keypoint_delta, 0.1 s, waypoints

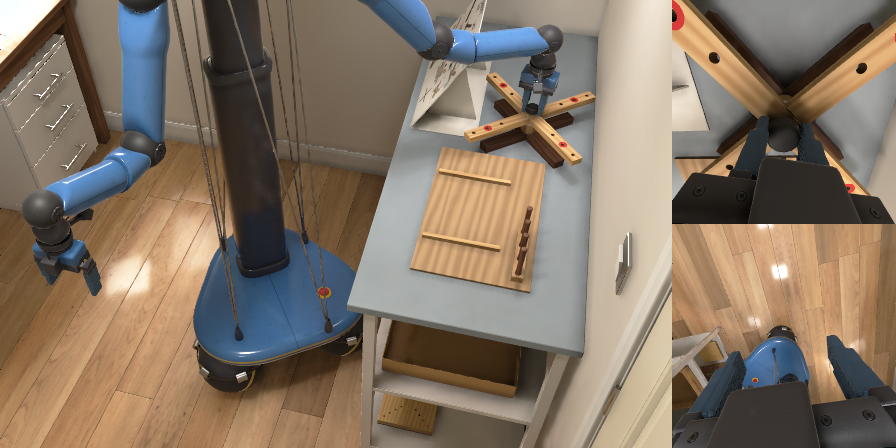R -572 1250 993, 0 100 0, -96 0 29, 94. L 534 1329 1662, 0 100 0, 89 0 -46, 35. Base. Camera 2229, -1 73 68, 100 1 0

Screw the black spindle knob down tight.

R500500500500500499500501499 L500499500462499510535499492 B500500500
